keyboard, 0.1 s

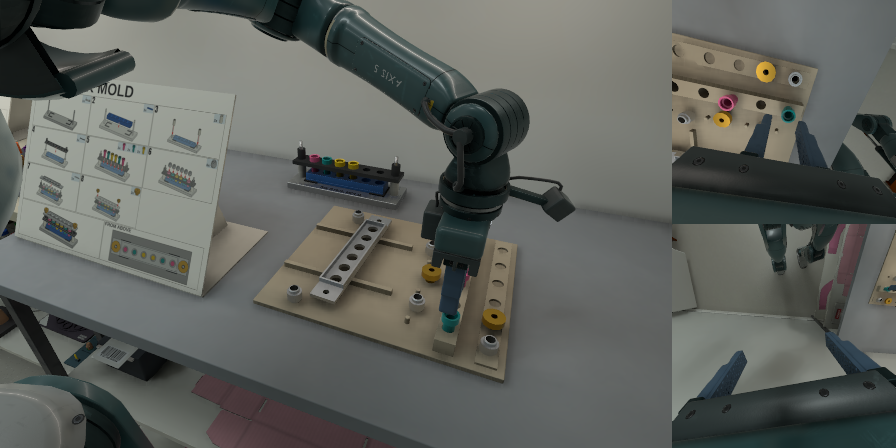R 61 -67 -117, 0 100 0, 8 0 100, 110. L 141 340 376, 0 100 0, -40 0 -91, 34. Base. Camera 425, 0 54 84, 100 0 0

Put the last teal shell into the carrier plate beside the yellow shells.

L> d1 f1 s2
